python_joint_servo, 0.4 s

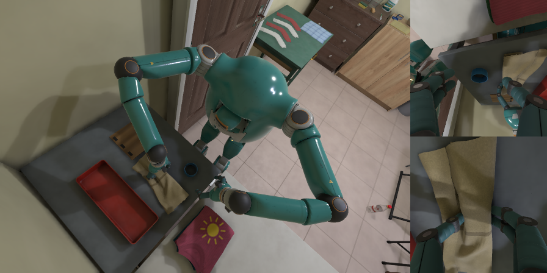R joints 112 52 -107 101 99 -60 -105, 474 -128 18, -4 1 -100, -99 15 4, 44, tips 0 -32 145, 12 28 147, -12 29 147. L joints 93 67 -74 110 -65 65 32, 417 94 107, -21 -45 -87, 91 -41 -1, 86, tips 0 52 146, 12 -51 147, -12 -50 147. Torso joints 438. Base. Camera 692 68 924, -49 -13 -86, -56 81 20
right.servo_j([1.958, 0.905, -1.870, 1.754, 1.736, -1.049, -1.827])
right.gripper.move(0.044)
right.move_thumb(0.000, -0.032, 0.145)
right.move_index(0.012, 0.028, 0.147)
right.move_middle(-0.012, 0.029, 0.147)
left.servo_j([1.619, 1.171, -1.299, 1.914, -1.137, 1.137, 0.563])
left.gripper.move(0.086)
left.move_thumb(0.000, 0.052, 0.146)
left.move_index(0.012, -0.051, 0.147)
left.move_middle(-0.012, -0.050, 0.147)
torso.move(0.438)
base.move(0.000, 0.000, 0.000)

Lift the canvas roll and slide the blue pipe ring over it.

right.servo_j([1.985, 0.928, -1.837, 1.743, 1.787, -1.106, -1.866])
right.gripper.move(0.029)
right.move_thumb(0.000, 0.003, 0.131)
right.move_index(0.012, 0.002, 0.137)
right.move_middle(-0.012, 0.001, 0.137)
left.move_middle(-0.012, -0.051, 0.147)
